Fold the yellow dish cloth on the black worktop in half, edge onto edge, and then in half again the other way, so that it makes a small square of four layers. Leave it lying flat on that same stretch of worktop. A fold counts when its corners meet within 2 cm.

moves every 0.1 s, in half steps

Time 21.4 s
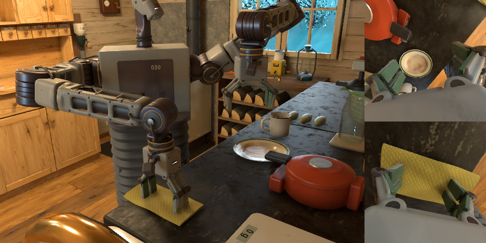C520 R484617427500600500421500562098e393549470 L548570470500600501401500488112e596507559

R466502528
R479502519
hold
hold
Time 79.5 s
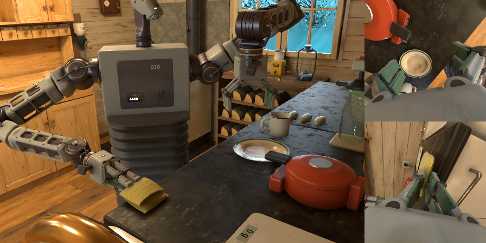C520 R461615442578516440488599510012e327595522 L548570470500600501401500488112e596507558

R500480502507500513500
R500480500507500513500
R502480498509500513500
R504476496511500513500e506464468
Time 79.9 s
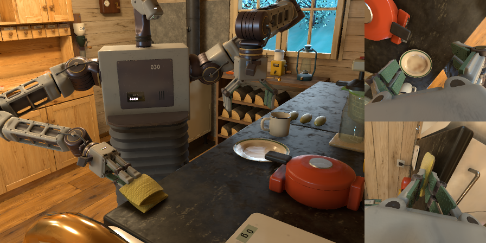C520 R461611442576527441479596516012e326584515 L548570470500600501401500488112e596507558

R506472496513498515500e508468468
R508472497515498517500e512474467
R512468495515500519500e523478459
R517464491516500523500e530476450
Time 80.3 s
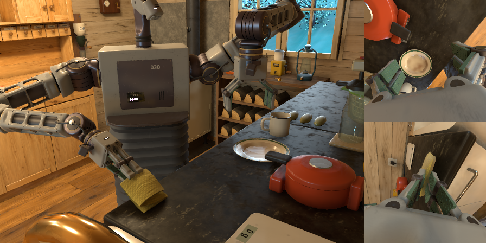C520 R463605440572543445466590526012e328578508 L548570470500600501401500488112e596507558

R519462487520500525500
R525460484522500528500
R531460480522500530500
R534462476524500530500
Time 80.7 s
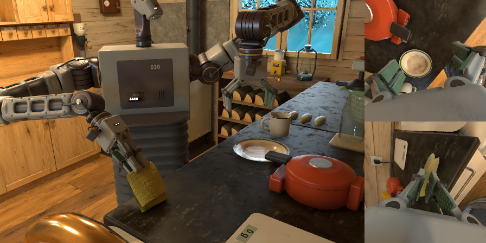C520 R469597436560565453449576539012e339571494 L548570470500600501401500488112e596507558

R536464474524500530500
R538470475524500530500
R538474473524500530500
R536478474522500530500
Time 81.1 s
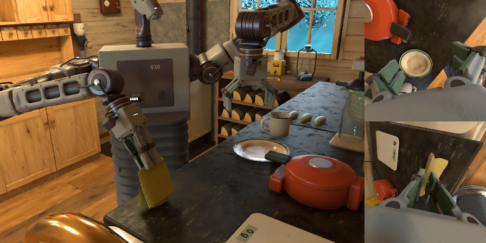C520 R477591429543584468433553552012e359563479 L548570470500600501401500488112e596507558

R532482476522500530500
R525486480522500532500
R519490485520500527500
R510494495511502515500
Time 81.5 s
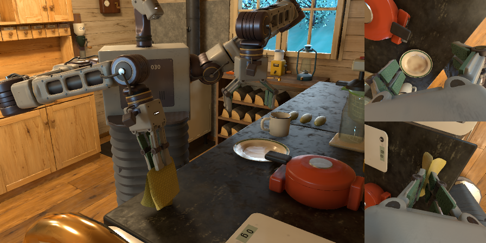C520 R484589425522596484424527558012e380555472 L548570470500600501401500488112e596507559

R500494500e516486497
R494496502e500494500
hold
hold
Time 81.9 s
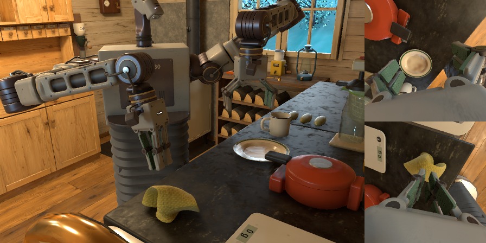C520 R484588425520597485424525559012e381553471 L548570470500600501401500488112e596506559

hold
hold
hold
hold
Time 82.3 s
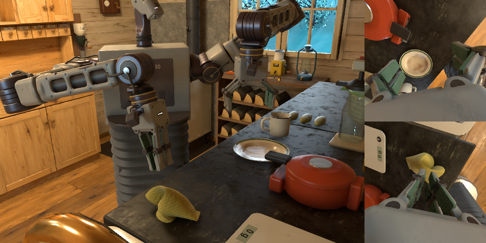C520 R484588424520597485424525559012e381554471 L548571470500600501401500488112e596507559

hold
R500496504500490502503
R502496504500478504507
R504498504498472504500
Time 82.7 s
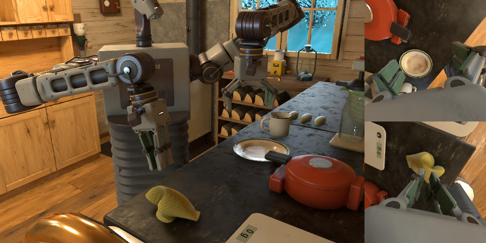C520 R485588425520597486419524553018e382554471 L548570470500600501401500488112e596506559

R504498506498472504505
R504498506498470504500
R504498506498468504504
R505498508498468504500
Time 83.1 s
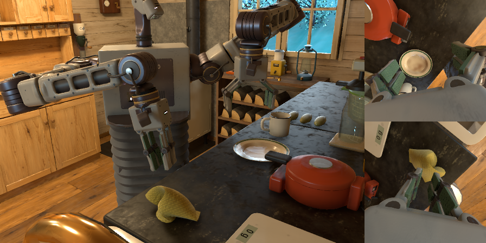C520 R486589426520597489408522532027e384554471 L548570470500600501401500488112e596506559

R507500509498466506505
R506502506500466506500
R506504506500466504505e518496497
R506506506498464504500
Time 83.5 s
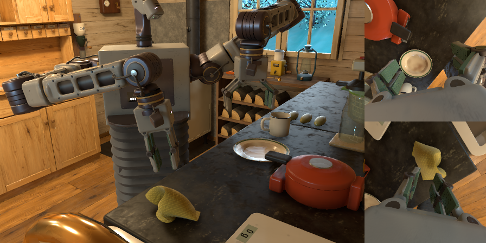C520 R488590427518598494402519507037e387554470 L548570470500600501401500488112e596507559

R502506506498466506504
R502506506498466506500
R502508504498464504505
R502508504498464504500
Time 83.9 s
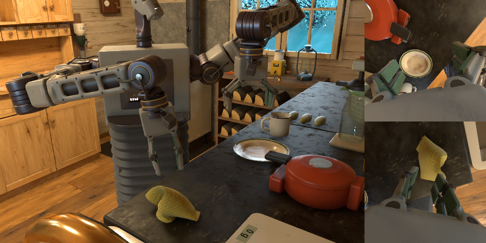C520 R489592428515599497403514479046e390554470 L548570470500600501401500488112e596507559

R502508504498466506504
R500508504498466506500
R500508504498466506505e516498499
R500508504498466506500e516494499
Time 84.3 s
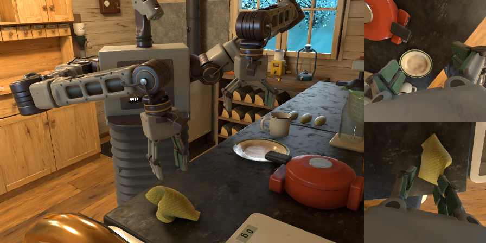C520 R490594428511599499412510454055e392555470 L548570470500600501401500488112e596507559

R500508504498466504505
R498508502498464504500
R498510502498466506500
R498508502498466506500
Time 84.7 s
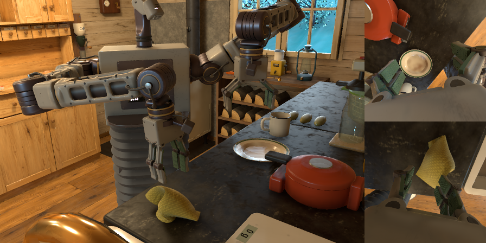C520 R490597428507600500427506432060e395555470 L548570470500600501401500488112e596507559

R498506502498468504500
R498506502498470504500
R498506504498470504500
R498504504498470504500
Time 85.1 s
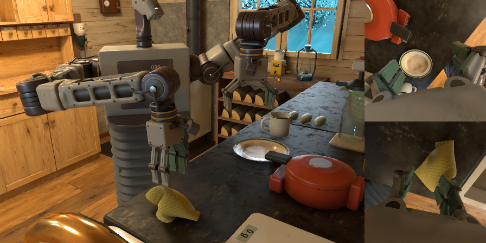C520 R490599428504600500446503416060e396555470 L548570470500600501401500488112e596507559

R496504502500472506500
R496502502500474506500e512492501
R498500502498476504500
R498498502498486500500
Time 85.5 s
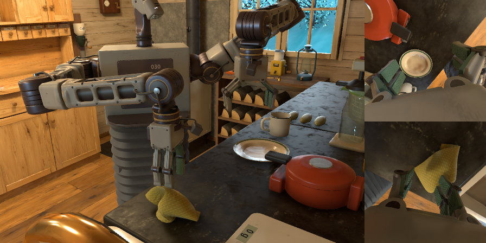C520 R490600428500600500464500407060e398554470 L548570470500600501401500488112e596506559

R498500504500496500500
hold
R498496502
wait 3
R496496502
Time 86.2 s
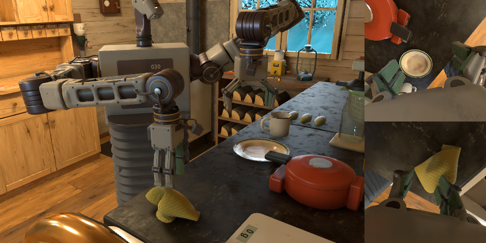C520 R490600428500600500466500406060e398554470 L548570470500600501401500488112e596506559

hold
hold
hold
R499508508
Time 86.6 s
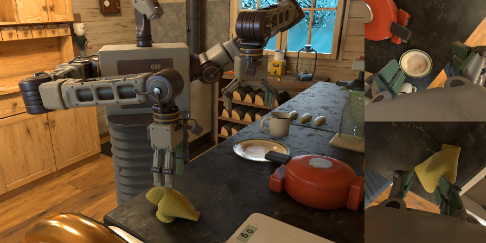C520 R490600428500600500465500406060e398554470 L548570470500600501401500488112e596506559

R503518514
R501528514
R499534510
R499538508
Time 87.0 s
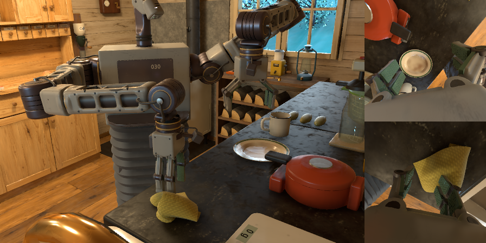C520 R490608431500600500466500406060e397557470 L548570470500600501401500488112e596506559

R500536506
R500530504
R498524504
R498516502
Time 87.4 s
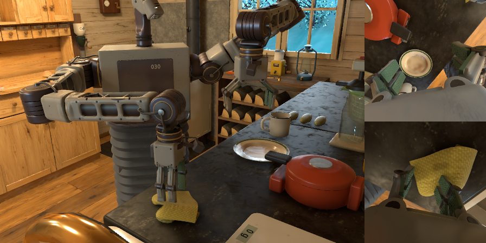C520 R491614431500600500466500406060e397561470 L548570470500600501401500488112e596506559

R498512502
hold
hold
hold
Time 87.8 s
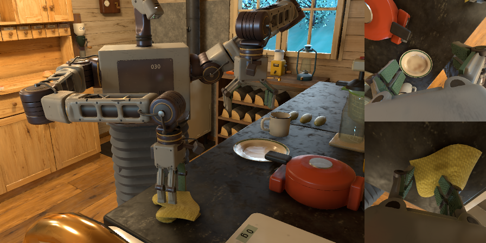C520 R491614431500600499465499406060e397561470 L548570470500600501401500488112e596506558

hold
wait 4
R496504504502496500500
R492502503502486500500
R488502505502478500500
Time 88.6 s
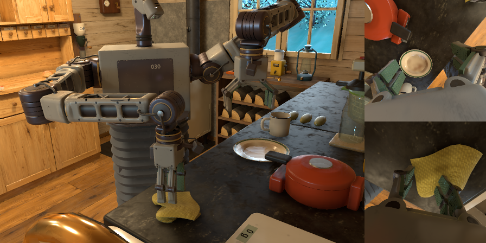C520 R490614431500600499472499404060e397561470 L548570470500600501401500488112e596506558

R483504507502472500500
R479502509502468500500
R475502508502466500500
R473502510502466502500
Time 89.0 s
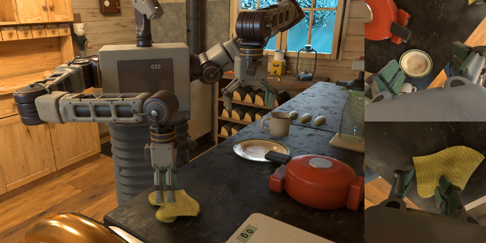C520 R486614432501600499495499400060e392562470 L548570470500600501401500488112e596506558

R471502510502464502500
R471502510502462502500
R471502510502464500500
R471502510502464500500
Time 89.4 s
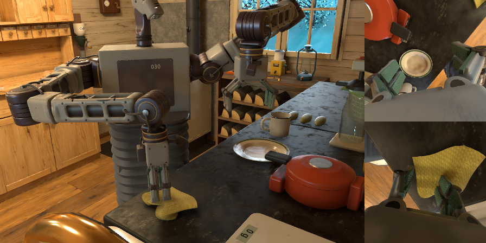C520 R481614434501600499523499403061e387562471 L548570470500600501401500488112e596506558

R471502510502462502500
R471502510502462502500
R471502510502464502500
R473500510502464502500
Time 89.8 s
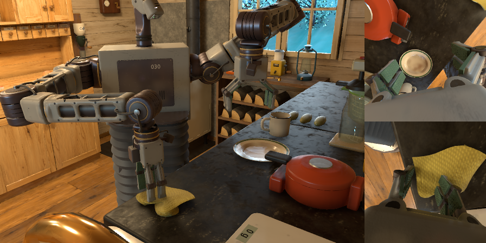C520 R476614435501600499548499412061e381563471 L548570470500600501401500488112e596506559

R471500510500462502500
R471502510500462502500
R473502510502464502500
R477500510502466502500
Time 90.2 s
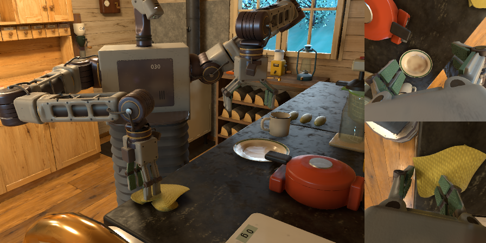C520 R471614437501600499570499429061e376563473 L548570470500600501401500488112e596506559

R479502509502468502500
R481502507502470500500
R483502507500470500500
R485502507500474502500
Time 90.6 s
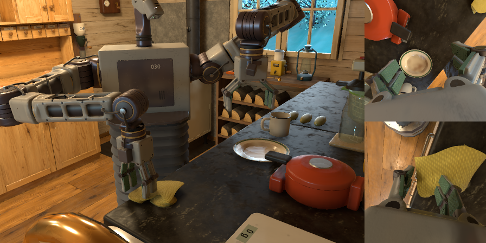C520 R467614438501600499584498446061e373564474 L548570470500600501401500488112e596506559

hold
R496502504502494502500
hold
hold
hold
